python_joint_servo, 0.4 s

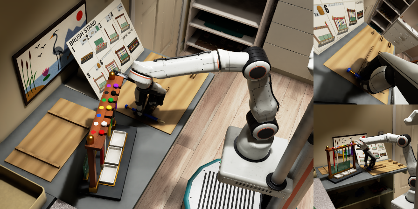R joints -20 13 88 -55 110 88, 569 109 937, 5 24 -97, -20 -95 -25, 8, tips 22 52 177, 34 81 179, 9 81 178, -14 57 93, -30 56 84. Torso joints 341. Base. Camera 295 1187 2159, 13 -67 -73, -96 -26 7
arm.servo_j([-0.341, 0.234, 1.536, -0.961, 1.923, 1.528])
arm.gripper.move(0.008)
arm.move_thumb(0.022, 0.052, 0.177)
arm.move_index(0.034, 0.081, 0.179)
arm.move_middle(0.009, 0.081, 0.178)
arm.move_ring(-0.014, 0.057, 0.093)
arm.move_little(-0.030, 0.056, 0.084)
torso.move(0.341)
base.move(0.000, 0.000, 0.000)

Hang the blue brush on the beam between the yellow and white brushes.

arm.servo_j([-0.341, 0.233, 1.528, -0.967, 1.936, 1.518])
arm.gripper.move(0.000)
arm.move_thumb(0.025, 0.083, 0.164)
arm.move_index(0.030, 0.063, 0.172)
arm.move_middle(0.008, 0.066, 0.171)
arm.move_ring(-0.014, 0.057, 0.086)
arm.move_little(-0.029, 0.057, 0.077)
